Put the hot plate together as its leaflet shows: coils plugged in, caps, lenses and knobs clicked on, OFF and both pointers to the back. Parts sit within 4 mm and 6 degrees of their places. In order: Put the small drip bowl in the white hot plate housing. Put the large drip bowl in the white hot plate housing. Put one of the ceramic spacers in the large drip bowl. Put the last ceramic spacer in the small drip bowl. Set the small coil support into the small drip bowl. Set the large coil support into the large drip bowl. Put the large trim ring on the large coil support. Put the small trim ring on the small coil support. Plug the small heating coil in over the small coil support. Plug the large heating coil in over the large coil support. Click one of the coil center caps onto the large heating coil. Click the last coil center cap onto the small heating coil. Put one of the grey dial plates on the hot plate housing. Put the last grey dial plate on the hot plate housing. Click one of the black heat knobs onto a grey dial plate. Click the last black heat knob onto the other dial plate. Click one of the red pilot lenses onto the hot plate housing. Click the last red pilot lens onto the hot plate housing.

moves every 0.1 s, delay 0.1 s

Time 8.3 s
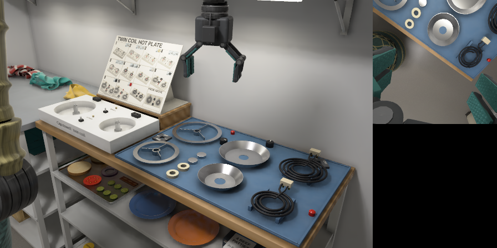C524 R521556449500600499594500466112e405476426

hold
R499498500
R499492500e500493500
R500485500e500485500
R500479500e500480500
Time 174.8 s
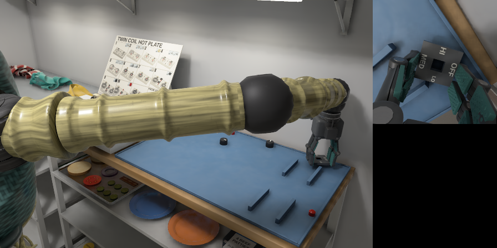C524 R613632486500600500600500495056e539552395

R459480512499495500500
R450488515500494500500
R447494515500493501500e498495486
R447496515500493501500e499498490
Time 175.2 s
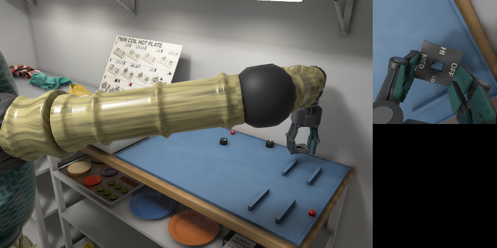C524 R595628492501600499600499503056e538547388

R447496515500493501500e499496494
R446496515500493501500e499494497
R446496515500494501500e499494499
R446495516500493501500e499494502
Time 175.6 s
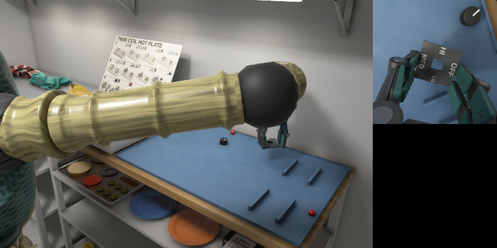C524 R568626499501600500599499514056e537544385

R447496516500493501500e499494504
R447496516500493501500e499493506
R446496516500493501500e499492510
R446496516500494501500e500495513
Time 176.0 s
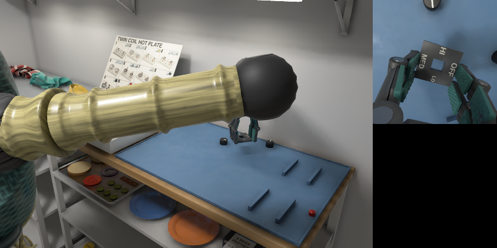C524 R548624505501600500597499523056e537541388

R446496515500494501500e500495515
R446496515500493501500e499492518
R447496515500493501500e498491521
R447496515499493501500e498491523
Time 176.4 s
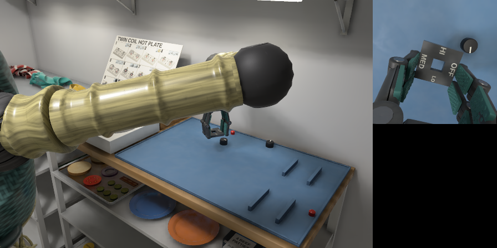C524 R525622512501600500594499533056e537538395

R446496516500493501500e497491526
R447496516500493500500e497491527
R448495515500494500500e496491529
R447496516500494501500e495490531
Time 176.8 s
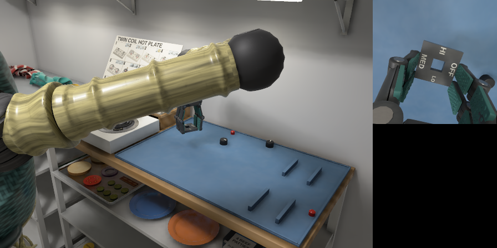C524 R501620519501600500591499542056e535533408

R447496516500493501500e493491534
R447496515500493501500e492491535
R447496515500493501500e490489536
R447496515500493501500e489491538
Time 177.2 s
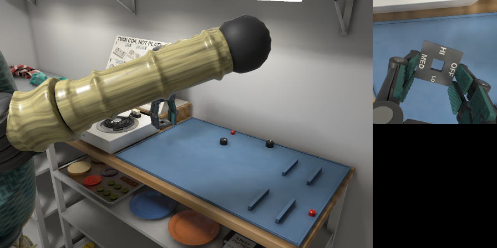C524 R478619526501600499585500552056e531528424

R448496516500494500500e487492540
R447496516500494500500e485492541
R447496515501493501500e483492539
R448495515501493501500e481492540
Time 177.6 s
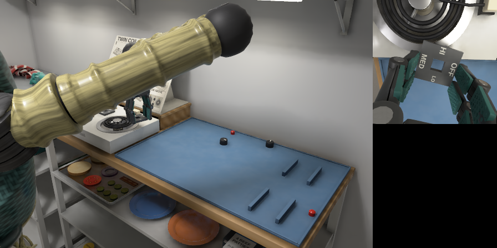C524 R454617533501600500580500560056e524524442

R448495515500493501500e479493541
R448496515500493501500e477494541
R447496515500494500500e475494541
R447496515500494500500e472495542
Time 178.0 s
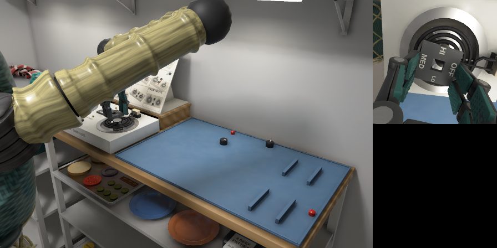C524 R431615540501600499573500568056e514521461

R448496515500493501500e471496539
R448495516501493501500e470497538
R452501514501494500500e471500536
R459512512500495500500e474506533
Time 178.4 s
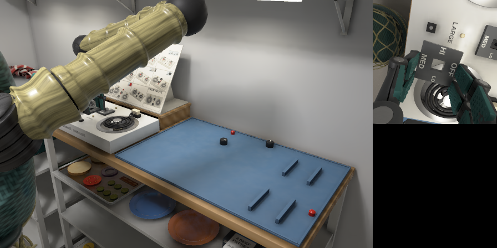C524 R408614546501600500566500575056e500520478

R471519508500496501500e482510525
R488521504e493512514
R498516501
R501507499
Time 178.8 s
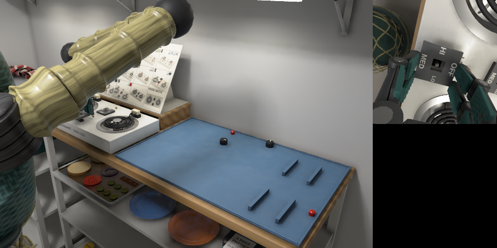C524 R401622549500600499563500577056e495524486

hold
hold
hold
hold
R500500500
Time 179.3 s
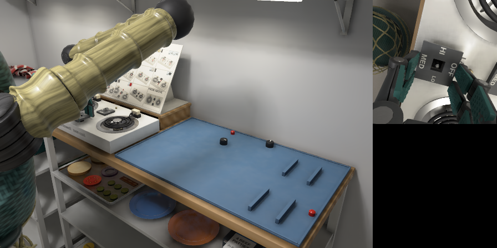C524 R401623548500600500563500577056e495524486

R501501500
hold
hold
hold
R499503499
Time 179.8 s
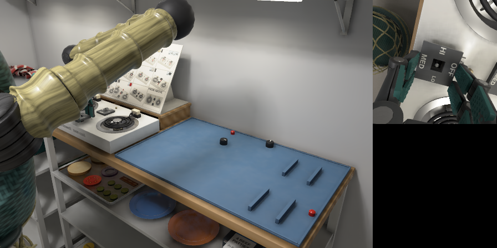C524 R401623548500600500563500577056e495524486

R500507499
R500508499501500501500
R500507500
R500504500500500500500
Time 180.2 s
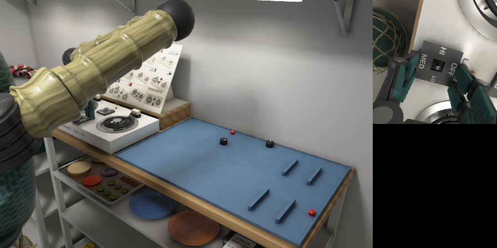C524 R401626548499600500563500577056e496525486

hold
hold
hold
R500500499500500500514
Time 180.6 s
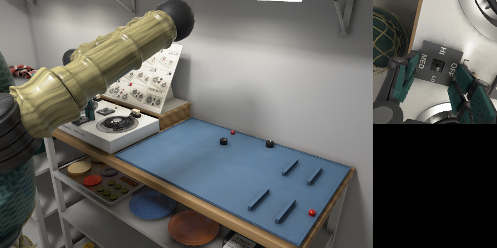C524 R401626548499600500563500577056e495525487

R500500500500500500508
R500500500
hold
R500498500
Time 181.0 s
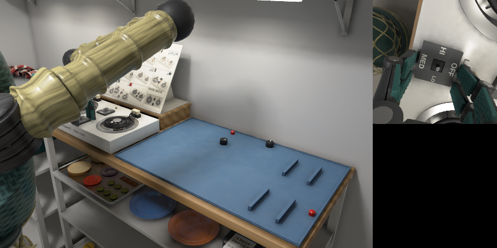C524 R401627548499600500563500577064e495525487

R500488500e501497497
R502478499e504492492
R511470498e509487484
R523468496e516487476
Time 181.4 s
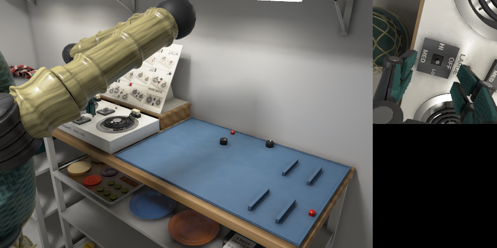C524 R403618548499600500563500577064e498522483

R537479494e524494469
R548494493e529502466
R553502493e530507465
R554503493e529507464
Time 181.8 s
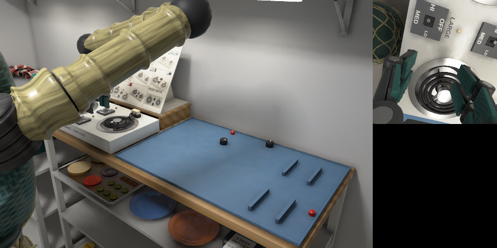C524 R423613545499600500563500577064e510522468

R553504492e526508464
R552503492e524508464
R552503492e522509465
R553503493e520508466
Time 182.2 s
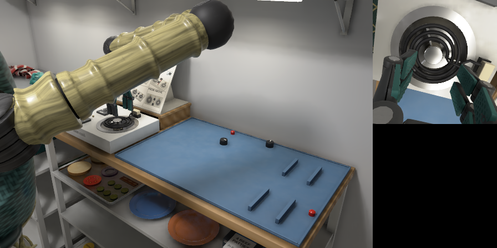C524 R450615541499600500563501577064e521526451

R553503493e518509466
R552503493e516509467
R552504492e514509468
R552503492e513508468
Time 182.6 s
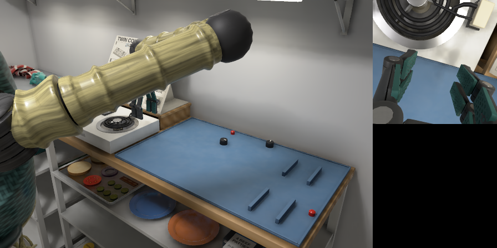C524 R471616538499600500563501577064e529530436

R552503492e511509471
R552503493e510509473
R552503493e508509476
R552503493e507508477
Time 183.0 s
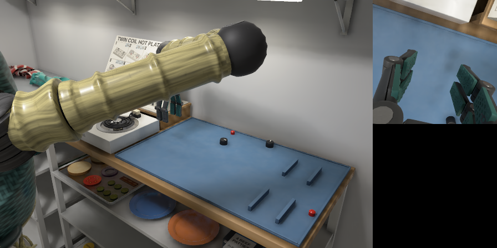C524 R494618534499600500563501577064e533534423

R552503493e506508478
R553503492e505508480
R552503492e505509481
R552503493e504508485
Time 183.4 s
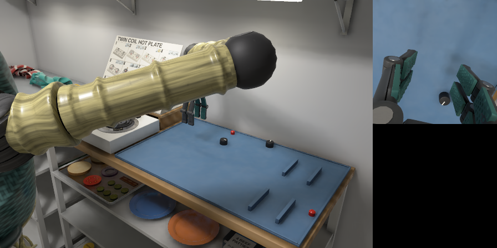C524 R521619530499600500563501577064e536538414

R552503493e503507488
R552503493e503507489
R552502493e503508491
R552503493e502507494
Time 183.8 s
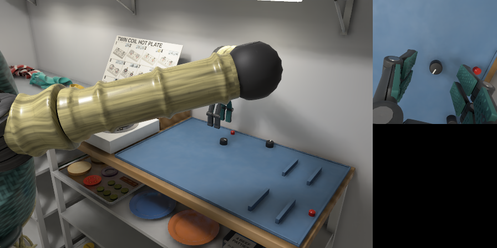C524 R541620527499600500563501577064e537542409

R553504493e501505497
R552503493e501505499
R552502493e501506500
R551503493e501507503
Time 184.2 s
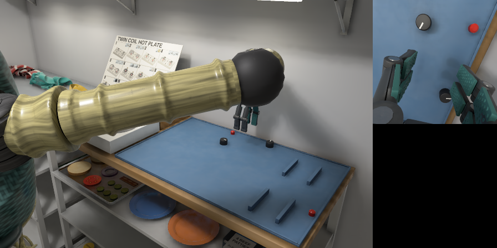C524 R568622523499600500563501577064e538545408

R547506494e501509506
R541509495e501510507
R525514498
R509517500
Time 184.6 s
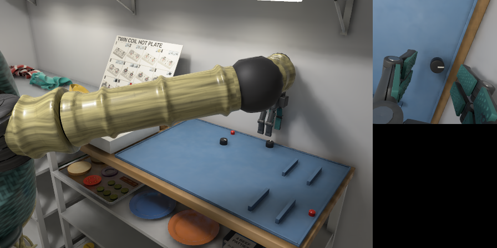C524 R583628521499600500563501577064e538549411

R500511501
hold
hold
hold
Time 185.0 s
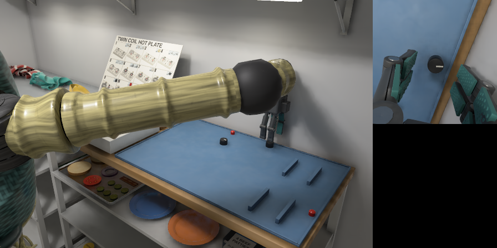C524 R583630521500600500563501577064e539550411

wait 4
R499499501
hold
R499499500
hold
R499499500500500499470
hold
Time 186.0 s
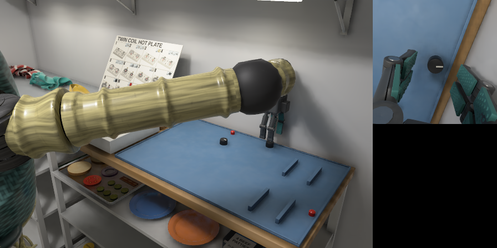C524 R583630521500600500563500577064e538550411

hold
hold
hold
hold
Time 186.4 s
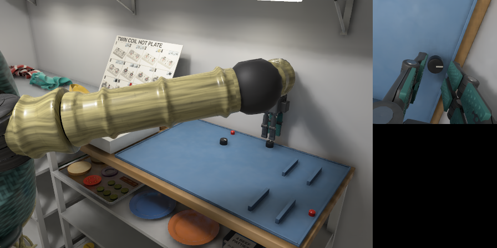C524 R583630521500600500563500577034e538550411

R499501500
R499504500
R500507500
R500508501
R499510501
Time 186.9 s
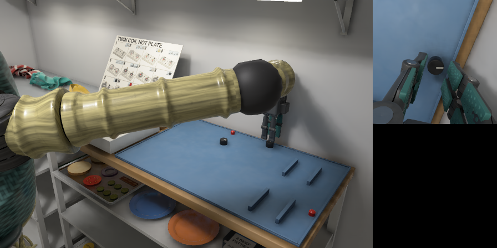C524 R583632521500600500563500577034e539551412

R499513501
R500513500e501508501
R500510500e501508500
R499506500
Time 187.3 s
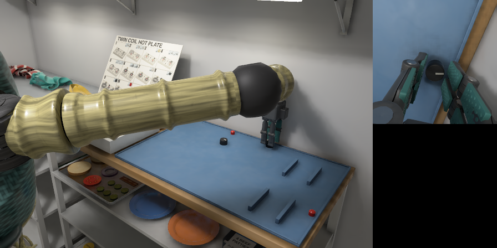C524 R583637521500600500563500577034e539553412

R499502500
hold
hold
R500499500500500500466
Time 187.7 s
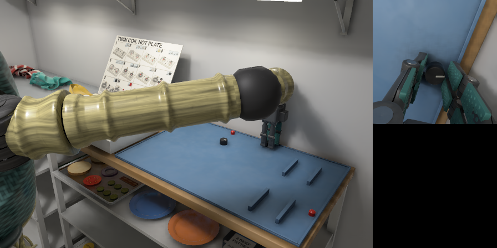C524 R583639521500600500563500577034e539554412

hold
R499499500
hold
R498494501
